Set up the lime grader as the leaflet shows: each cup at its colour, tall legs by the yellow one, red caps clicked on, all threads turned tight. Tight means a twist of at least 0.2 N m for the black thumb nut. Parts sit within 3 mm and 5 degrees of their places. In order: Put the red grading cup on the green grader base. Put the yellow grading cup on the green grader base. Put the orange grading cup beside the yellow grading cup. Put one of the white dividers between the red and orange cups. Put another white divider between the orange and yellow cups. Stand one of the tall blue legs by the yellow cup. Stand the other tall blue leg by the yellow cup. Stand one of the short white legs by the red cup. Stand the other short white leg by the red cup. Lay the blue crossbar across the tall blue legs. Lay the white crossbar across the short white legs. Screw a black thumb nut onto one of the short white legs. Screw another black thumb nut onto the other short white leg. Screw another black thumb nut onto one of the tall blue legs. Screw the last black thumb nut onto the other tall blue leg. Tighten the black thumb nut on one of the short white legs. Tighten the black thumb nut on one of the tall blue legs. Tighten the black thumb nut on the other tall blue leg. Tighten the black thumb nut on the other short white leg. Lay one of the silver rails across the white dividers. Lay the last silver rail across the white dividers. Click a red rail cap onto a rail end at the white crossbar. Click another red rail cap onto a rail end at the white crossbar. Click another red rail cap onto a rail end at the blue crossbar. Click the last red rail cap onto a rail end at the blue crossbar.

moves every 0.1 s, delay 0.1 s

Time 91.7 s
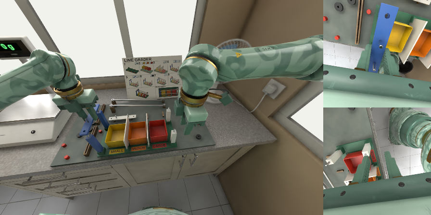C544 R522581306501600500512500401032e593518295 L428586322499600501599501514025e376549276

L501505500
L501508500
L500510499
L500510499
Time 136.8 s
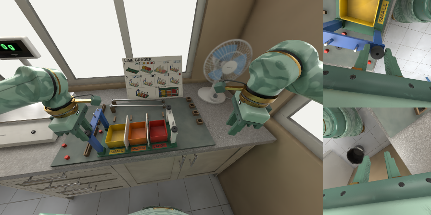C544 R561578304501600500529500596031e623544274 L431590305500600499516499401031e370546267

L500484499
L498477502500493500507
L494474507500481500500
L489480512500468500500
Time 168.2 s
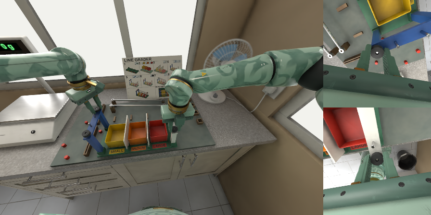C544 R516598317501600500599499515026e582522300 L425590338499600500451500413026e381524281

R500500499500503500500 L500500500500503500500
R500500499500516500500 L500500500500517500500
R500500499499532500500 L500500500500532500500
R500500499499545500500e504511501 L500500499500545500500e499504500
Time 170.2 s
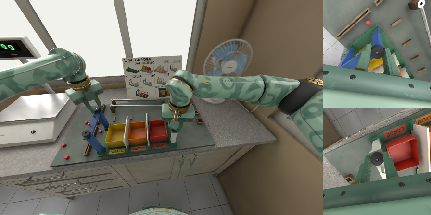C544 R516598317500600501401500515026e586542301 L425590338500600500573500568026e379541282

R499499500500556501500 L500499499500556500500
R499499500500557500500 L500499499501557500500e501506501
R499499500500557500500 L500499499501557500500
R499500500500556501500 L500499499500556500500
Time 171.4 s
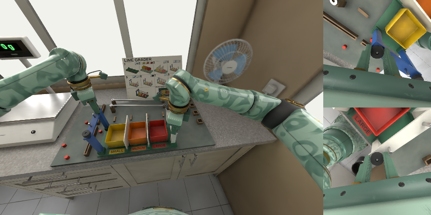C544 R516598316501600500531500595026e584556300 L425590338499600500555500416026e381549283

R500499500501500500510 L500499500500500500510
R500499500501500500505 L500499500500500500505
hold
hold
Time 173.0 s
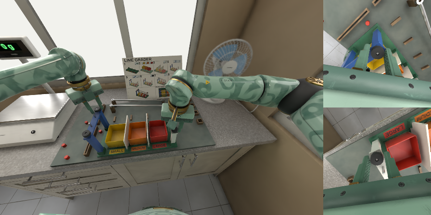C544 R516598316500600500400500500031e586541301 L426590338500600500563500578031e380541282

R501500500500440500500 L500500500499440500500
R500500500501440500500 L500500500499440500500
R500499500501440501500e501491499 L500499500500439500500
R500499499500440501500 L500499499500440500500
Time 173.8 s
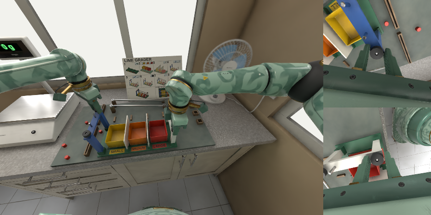C544 R516599317500600499521499402031e585531301 L425590338499600501411499545031e380533282

R500499499500439500500e497493500 L500499499500439500500e502487500
R500500500501439501500 L501500499500439500500
R501500500500440501500 L501499499499439499500
R501499500500440500500 L500499499499440499500
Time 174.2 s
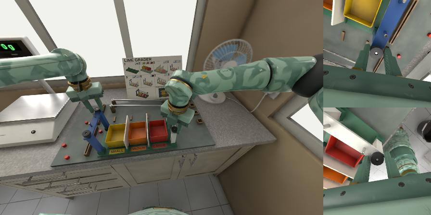C544 R516598317500600500589500455031e584527301 L426590338499600500409499459031e381528282

R500499499501441500500 L499499499500441500500
R500499499501447500500 L500500500500447500500
R500500499500457500500 L501500500500457500500
R500500500500474500500 L501499500500474500500
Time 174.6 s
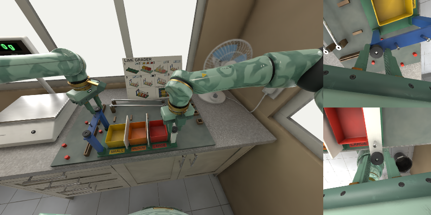C544 R516598317501600500594499533031e583523300 L425590338500600500467500406031e382524282

R500500500500490500469 L500499499500491500469
hold
hold
hold
R500499499500503500500 L500500499499503500500
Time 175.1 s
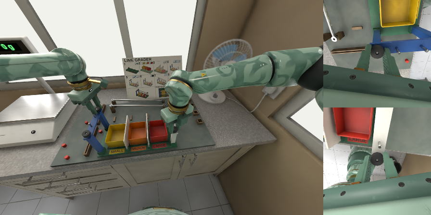C544 R516598317501600500588499548026e582522300 L425590338500600500482500402026e382523282

R500499499500517500500 L500500499500516500500
R500499499500533500500 L500500499500532500500
R500499499500545500500 L500500499500545500500
R500499499499552500500 L500500500500553500500
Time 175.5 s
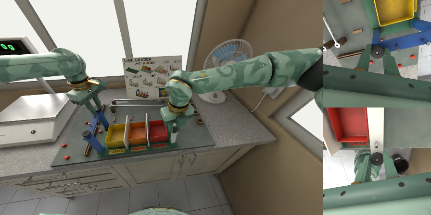C544 R516598317501600500597499525026e582523300 L425590338500600500459500409026e381524281

R500499499499556500500 L500500500500556500500
R500499499499557500500 L500500499501557500500
R500499499500557500500 L500500499501557500500e497507498
R500499499500557500500 L500500499501556500500
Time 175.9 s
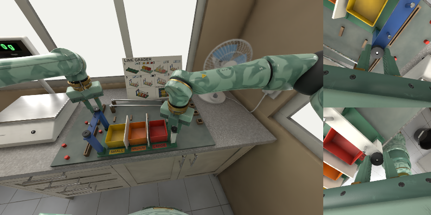C544 R516598317501600499586499448026e583526300 L425590338499600500406500466026e380529282

R500500499499556500500 L500500500501556500500
R500500500499556500500 L501500500501557500500
R500500499499557500500 L501500500500557500500
R500499499499557500500 L500500499500556500500
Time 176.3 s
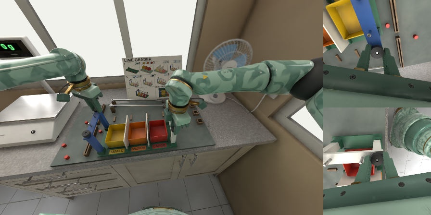C544 R516598317500600499519499402026e584530301 L425590338500600501412499547026e380532281

R500499499499556500500 L500500499501556500500
R500499499499556500500 L500499499501557499500
R500499499499557500500e504517500 L500499499500557500500
R500499499499557501500 L501499499500557500500
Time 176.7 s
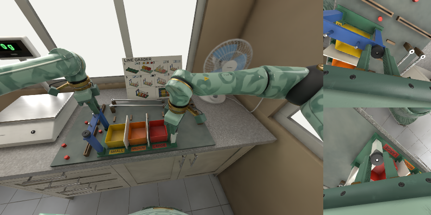C544 R516598317500600500441500419026e585534301 L425590338500600501475499597026e379536281

R500500499499556501500 L501500499501557500500
R499500499500557500500 L500499499501557500500
R499499499500557500500 L500499499500557500500e500505500
R499499499499557501500 L500500500500557500500
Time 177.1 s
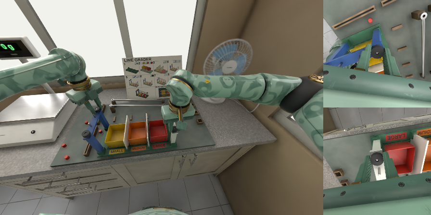C544 R516598317500600500400500490026e586540301 L425590338500600500555500583026e379540282

R500499500499556501500 L500500499501556500500
R499499500500557501500 L500499499501557500500
R499499500500557500500 L499499499501557500500
R500499499500556500500 L500499499500557500500
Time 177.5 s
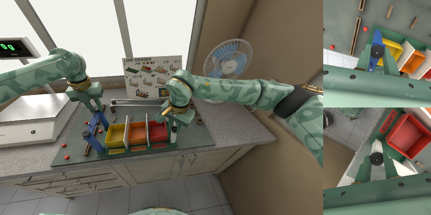C544 R516598317500600500425500567026e586546301 L425590338500600500599500516026e380543282

R500500499500549500500 L500500499500550500500
R500500500500541501500 L500500499500541499500
R500500500500526501500 L500500499500525499500
hold
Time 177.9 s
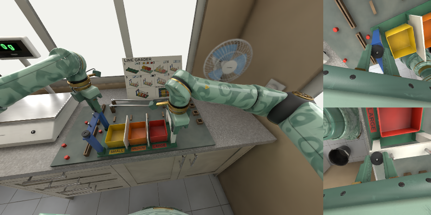C544 R516598317500600501487499599024e585551301 L425590338500600499584500446024e381547283

L500500499500503500500
R500500500500502500500
R500500500500502500510 L500500499500502500510
R500500500500502500507 L500500499500502500507
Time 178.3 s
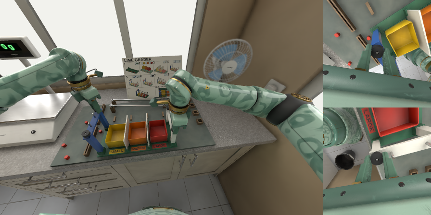C544 R516598317500600501495499600024e585552300 L425590338500600499581499441024e381547283

hold
L500499500
R500498500 L500497500
R500490499 L500489500
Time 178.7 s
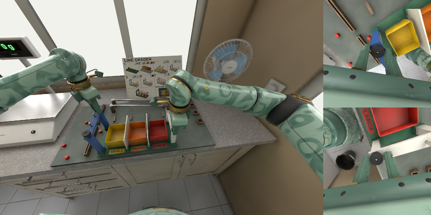C544 R516598317500600501497499600031e585552300 L425590338500600499580499439031e381548283

R500480499500498500500 L500481499500498500500
R500473501500489500500 L501476496500487500500
R499472505500478500500 L501476493500473500500
R499482508500466499500 L502485490500461500500
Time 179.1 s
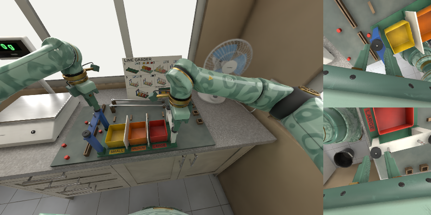C544 R516590317500600501486499599031e585547301 L426582337500600500587500450031e381544283

R498493510500457499500 L502495489499454500500
R498499512500452500500 L502499488499451500500
R498500512501451500500e496490501 L502499488499450500500
R499500511501451500500 L502499488500450501500
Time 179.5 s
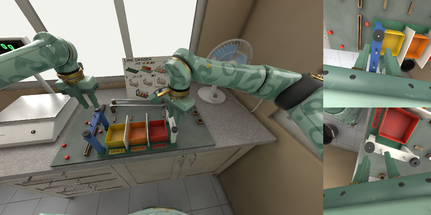C544 R515587322501600500430500572031e584539302 L426580332500600500599500515031e379538280

R499500511501451500500 L501499487500450501500
R499500511500452500500 L502499487499451500500
R498501511500452499500 L502500488499450499500
R498501512501451500500 L502500488500450500500
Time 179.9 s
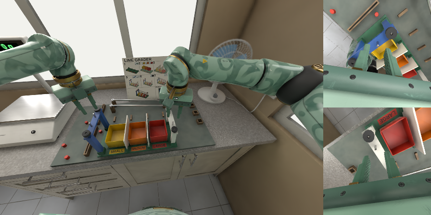C544 R515587327501600500400501508031e582534302 L427580327500600500563500578031e376534277

R498501511501451500500 L501499488500451500500
R499500511500451500500 L502499488499450500500
R499500512500451500500 L502499488499450500500
R498500512500452500500 L502500488499451500500
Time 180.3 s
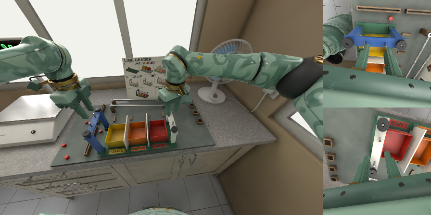C544 R514587332501600500420501440031e579530302 L428580322500600500494500600031e375531274

R498500511501451500500 L502500488500451500500
R498500511501451500500 L502499487500450500500
R499501511500451500500 L501499487499450500500e498490493
R499500512500451500500 L502499488499450500500
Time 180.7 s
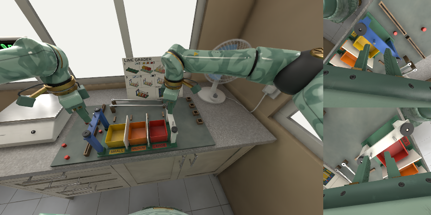C544 R513588337501600501480501402031e576527303 L429580317499600501429499571031e373528271

R498500512500451500500 L502500488500450500500
R498501511500451500500 L502500487500450500500
R498501511500452500500 L501499488500450500500
R499500511500452500500 L502499488500450500500
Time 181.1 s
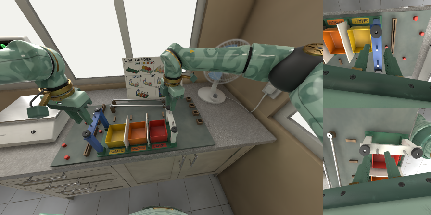C544 R512588342501600500549499413031e572525303 L429580312499600500400499505031e373525269

R499500512501451500500 L502500488499451500500
R498500512500450500500 L502500487499450500500
R498501511500453500500 L502500488500452500500
R499505508500466500500 L501504491500464500500
